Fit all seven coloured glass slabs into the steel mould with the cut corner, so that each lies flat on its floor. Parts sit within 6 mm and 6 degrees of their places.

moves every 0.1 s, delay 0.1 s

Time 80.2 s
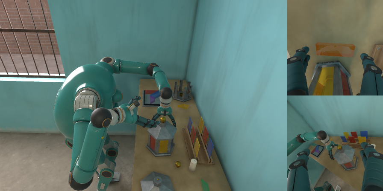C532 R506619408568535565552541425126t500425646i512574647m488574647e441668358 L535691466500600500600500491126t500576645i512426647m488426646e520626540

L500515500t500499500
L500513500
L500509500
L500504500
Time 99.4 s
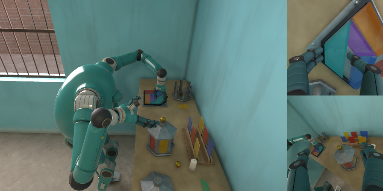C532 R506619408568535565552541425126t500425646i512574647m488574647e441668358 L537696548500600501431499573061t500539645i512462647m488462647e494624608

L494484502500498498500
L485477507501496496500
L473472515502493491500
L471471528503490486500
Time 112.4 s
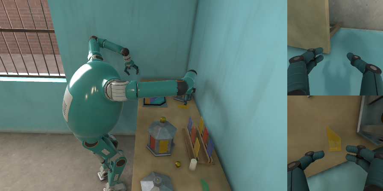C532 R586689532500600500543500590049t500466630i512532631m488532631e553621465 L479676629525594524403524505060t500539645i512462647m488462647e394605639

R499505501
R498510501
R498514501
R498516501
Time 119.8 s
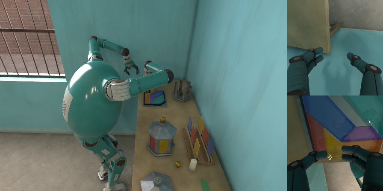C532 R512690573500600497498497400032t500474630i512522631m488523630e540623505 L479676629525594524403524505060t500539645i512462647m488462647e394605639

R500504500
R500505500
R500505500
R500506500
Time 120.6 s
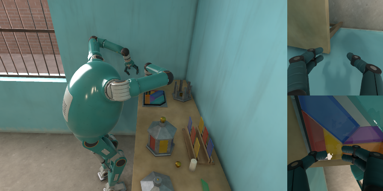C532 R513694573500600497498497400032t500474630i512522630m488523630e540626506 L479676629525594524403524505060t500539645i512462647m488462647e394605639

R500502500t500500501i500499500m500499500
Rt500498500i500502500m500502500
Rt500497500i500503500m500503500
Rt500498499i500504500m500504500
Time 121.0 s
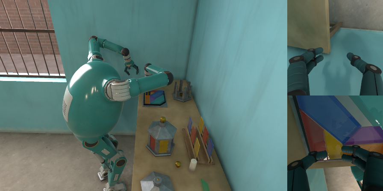C532 R513696573500600497498497400032t500473630i512522631m488522630e540626506 L479676629525594524403524505060t500539645i512462647m488462647e394605639

Ri500503500
Rt500501500
Rm500501500
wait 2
R500497500
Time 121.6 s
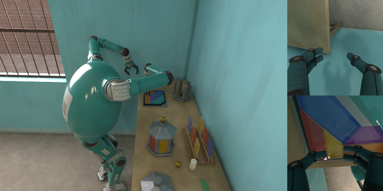C532 R513696573500600497498497400037t500472630i512526631m488526631e540626506 L479676629525594524403524505060t500539645i512462647m488462647e394605639

R500493499
R502486497501501500500
R506479492502504500500
R517475479503509502500
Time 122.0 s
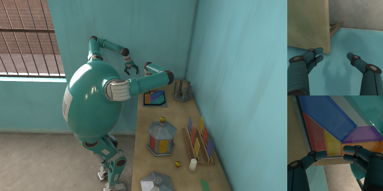C532 R513691572500600499497499400037t500472630i512526631m488527631e541625505 L479676629525594524403524505060t500539645i512462647m488462647e394605639

R527476466505515504500e526486451
R533479456507519505500e528488437
R535482453507520505500e524491430
R535485451506521505500e517495428
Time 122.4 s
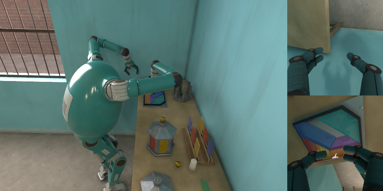C532 R524681556496600508473507404037t500472630i512526631m488527631e550619485 L479676629525594524403524505060t500539645i512462647m488462647e394605639

R534485452506522506500e509495427
R532487451505523506500e501492429
R531488449504523506500
R529488449504523506500
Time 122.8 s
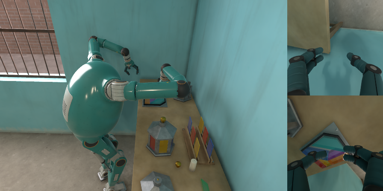C532 R538675534493598519442512419037t500472630i512526631m488527631e553616453 L479675629525594524403524505060t500539645i512462647m488462647e394605639

R527489448503524507500
R525489448503525506500
R524490448502525506500
R521491448501526506500
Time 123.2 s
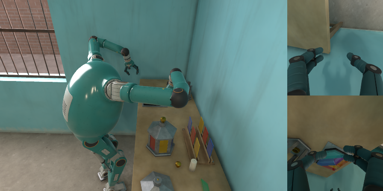C532 R548670511493596528416509447037t500472630i512526631m488527631e544612424 L479676629525594524403524505060t500539645i512462647m488462647e394605639

R519492447501526506500
R517492447500527506500
R515493447500527506500
R514494448500527506500
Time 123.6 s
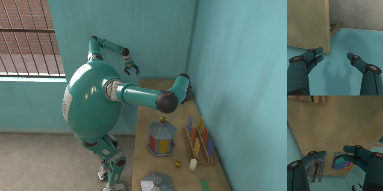C532 R556667488496595532401501486037t500472630i512526631m488527631e528605404 L479676629525594524403524505060t500539645i512462647m488462647e394605639

R513494448500528506500
R512494448500529506500e463487480
R510495448500529506500e465490483
R509496449500529506500e468491487
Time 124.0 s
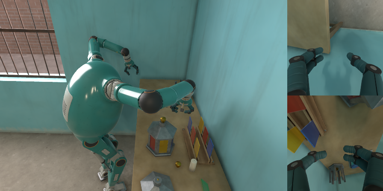C532 R560664465501594533405491529037t500472630i512526631m488527631e510597394 L479676629525594524403524505060t500539645i512462647m488462647e394605639

R509497450499529506500
R509498451499530507500
R508498451500531507500
R508499452500531507500
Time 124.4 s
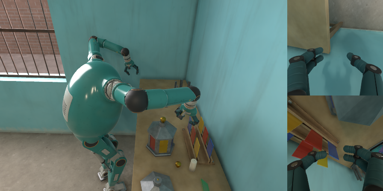C532 R564663443506595531429483568037t500472630i512526631m488527631e497593390 L479676629525594524403524505060t500539645i512462647m488462647e394605639

R507499453500531507500
R507500455500531508500
R507501456499532508500
R508502457499533508500
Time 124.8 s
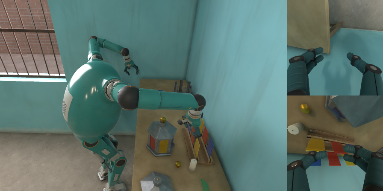C532 R566663422510596528471476592037t500472630i512526631m488527631e490590389 L479676629525594524403524505060t500539645i512462647m488462647e394605639

R508502458499533508500
R508503459499533508500
R507504461499534508500
R507505461498534508500
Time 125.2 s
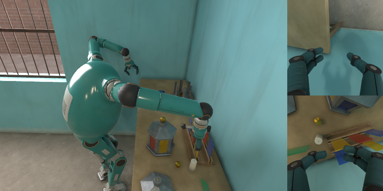C532 R569664404510597522523476594037t500472630i512526631m488527631e490588390 L479676629525594524403524505060t500539645i512462647m488462647e394605639

R507506462498534508500
R508506463498534508500
R508507464497535507500
R507509465496535507500
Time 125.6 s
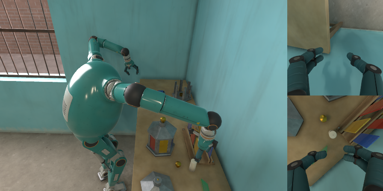C532 R572666387507599515570484570037t500472630i512526631m488527631e496589392 L479676629525594524403524505060t500539645i512462647m488462647e394605639

R507510466496535506500
R508512467495535505500
R507516468495534505500
R506525471495531504500
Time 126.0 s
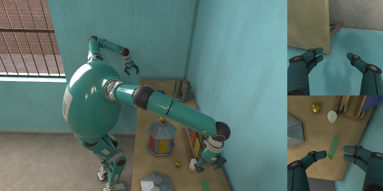C532 R574672372503600506597496525037t500472630i512526631m488527631e504592393 L479676629525594524403524505060t500539645i512462647m488462647e394605639

R506533475496526502500
R504536485497516501500
R502534494498507500500
R500523498
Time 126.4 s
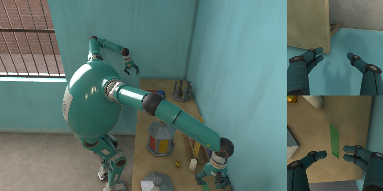C532 R576686363500600501600500492037t500472630i512526631m488527631e513601394 L479676629525594524403524505060t500539645i512462647m488462647e394605639

R500511500
hold
R500501500
hold
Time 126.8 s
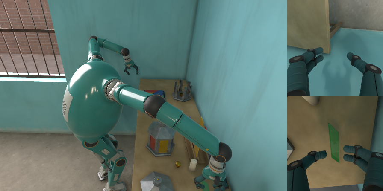C532 R576691362500600500600500492037t500472630i512526631m488527631e515603395 L479676629525594524403524505060t500539645i512462647m488462647e394605639

hold
R500500500
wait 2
R500502500
R500505500
R500510500
R500514500
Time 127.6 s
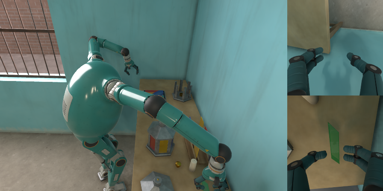C532 R576692362500600500600500492037t500472630i512526631m488527631e515604395 L479676629525594524403524505060t500539645i512462647m488462647e394605639

R501515500
R501514500t500501500
R500511500t500503499i500498499m500498499
R500507500t500501500i500499500m500499500
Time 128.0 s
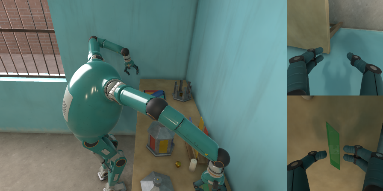C532 R576698362500600500600500492037t500473630i512526631m488527630e517607395 L479676629525594524403524505060t500539645i512462647m488462647e394605639

Rt500503499i500497499m500498499
Rt500505498i500495499m500496499
Rt500502500i500497500m500497500
Rt500502501i500496501m500496501
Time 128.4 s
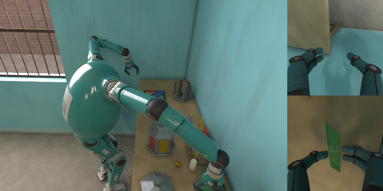C532 R576700362500600500600500492029t500477628i512523630m488524630e518608395 L479676629525594524403524505060t500539645i512462647m488462647e394605639

Rt500502501i500496501m500496501
Ri500495501m500496501
Rt500503500i500495500m500495500
Rt500498500i500495500m500495500
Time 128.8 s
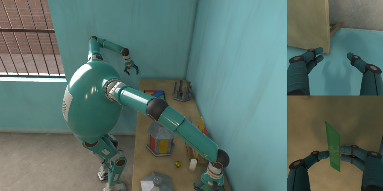C532 R576700362500600500600500492023t500478629i512518631m488519631e518608395 L479676629525594524403524505060t500539645i512462647m488462647e394605639

Rt500498500i500499500m500495500
Rt500500499i500499499m500500499
Rt500504499i500498499m500499499
Ri500497499
Rt500505499i500497499m500498500
Rm500497499
Rt500505498i500496498
R500501500m500496498
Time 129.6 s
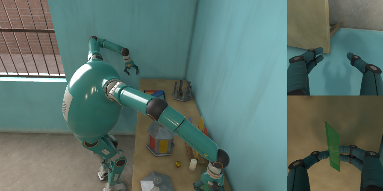C532 R576699362500600500600500492021t500478630i512516631m488516630e518608395 L479676629525594524403524505060t500539645i512462647m488462647e394605639

Rt500506497i500495498
hold
Rt500507497i500494498m500495498
R500500500
Rt500508496i500493497m500494497
R500499500
hold
R500498500
R500495500
R500491500
R500480500
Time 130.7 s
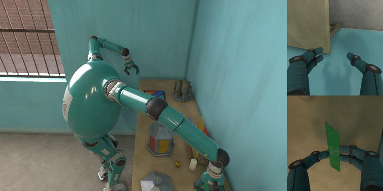C532 R576698362500600500600500492020t500478630i512516631m488516631e517607395 L479676629525594524403524505060t500539645i512462647m488462647e394605639

R500467502
R501453506500497501500
R502446512500493501500
R505450524500487500500
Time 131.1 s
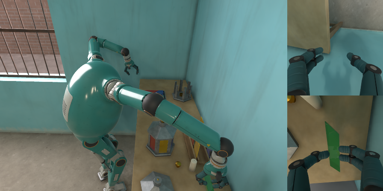C532 R577682364499600500600501495020t500478630i512516631m488516631e513601394 L479676629525594524403524505060t500539645i512462647m488462647e394605639

R507457536500481500500
R507466544500477500500
R507474548500475500500
R505480552501474501500e498500499
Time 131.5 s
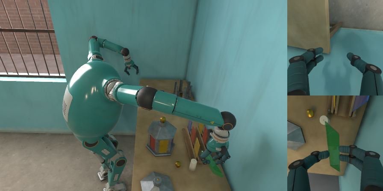C532 R580664380500600499597500525020t500478630i512516631m488516630e508593395 L479676629525594524403524505060t500539645i512462647m488462647e394605639

R502484554501474501500
R499488555500475500500
R496491556500476500500
R493493558501478500500
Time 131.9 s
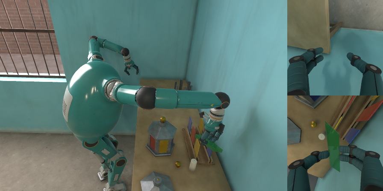C532 R581658404500600499580501560020t500478630i512516631m488516630e507593394 L479676629525594524403524505060t500539645i512462647m488462647e394605639

R490496559501479500500
R487498558501479501500
R485500558500480501500
R482501559500481500500
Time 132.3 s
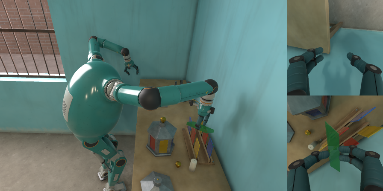C532 R577656429500600499556501583020t500478630i512516631m488516630e510594395 L479676629525594524403524505060t500539645i512462647m488462647e394605639

R481502558501482500500
R480504558501483501500
R479505558500483501500
R479506558500483500500
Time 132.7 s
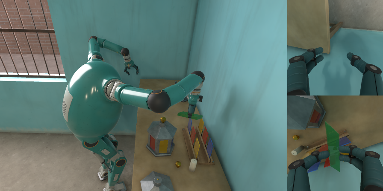C532 R569657455500600499531501595020t500478630i512516631m488516630e518600398 L479676629525594524403524505060t500539645i512462647m488462647e394605639

R478507558501484500500e533522526
R477508557501484501500e533521531
R477508557500484501500e534522538
R477510557500484501500t500509495m500493497e533524545
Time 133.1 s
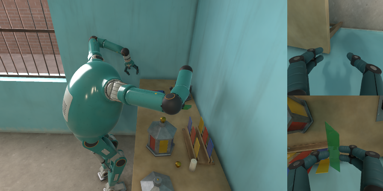C532 R560661481500600499506501600020t500478630i512516631m488516630e534610409 L479676629525594524403524505060t500539645i512462647m488462647e394605639

R477511557501485500500e529522549
R478511557501485500500e525520553
R478513557500484500500e521518556
R479513556500484500500e515515557
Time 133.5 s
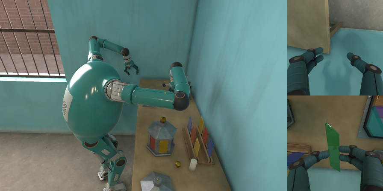C532 R552666506500600499483501598020t500478630i512516631m488516631e548620430 L479676629525594524403524505060t500539645i512462647m488462647e394605639

R480515556501484500500e510515556
R481517556501483500500e505515557
R481519555500483500500e500514557
R483519555500483500500e495512555
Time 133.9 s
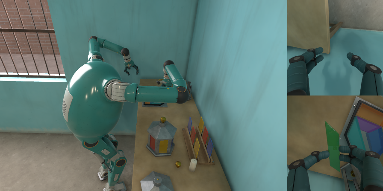C532 R544673531500600499458501591020t500478630i512516631m488516631e554627455 L479676629525594524403524505060t500539645i512462647m488462647e394605639

R484522555501483500500e492512553
R485524553501483500500
R487525548501484500500
R491520535501489500500
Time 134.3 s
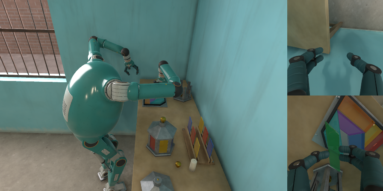C532 R538681553500600499439501579020t500478630i512516631m488516631e551632480 L479676629525594524403524505060t500539645i512462647m488462647e394605639

R495516520501494500500
R499510508
R501506501
R501502499500500500500
